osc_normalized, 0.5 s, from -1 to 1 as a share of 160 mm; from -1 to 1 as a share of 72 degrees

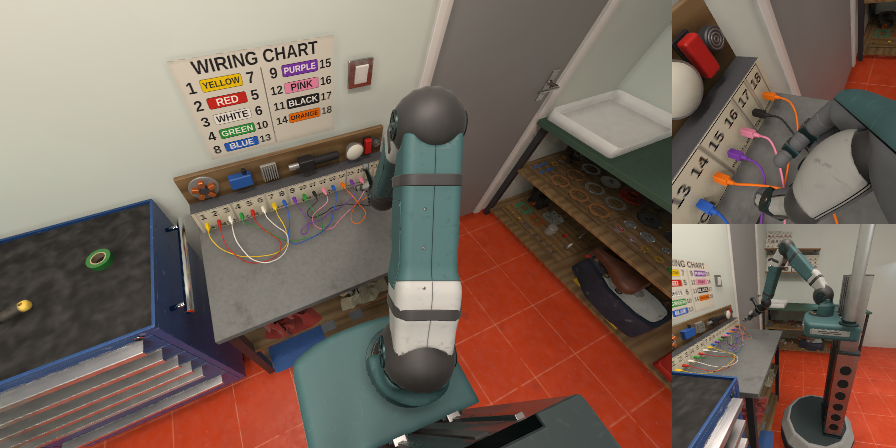R 620 -149 144, 71 39 -59, 23 -91 -33, 13, tips 15 27 124, 16 66 125, 7 44 74. Base. Camera 10 149 828, 57 -19 -80, -32 -95 0

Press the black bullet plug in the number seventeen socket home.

[-0.279, 0.697, 0.097, -0.035, -0.009, 0.175, 0.74, 0.000, 0.000, 0.000, 0.000, 0.000, 0.000, 0.000, 0.000, 0.000, 0.000, 0.000, 0.000]
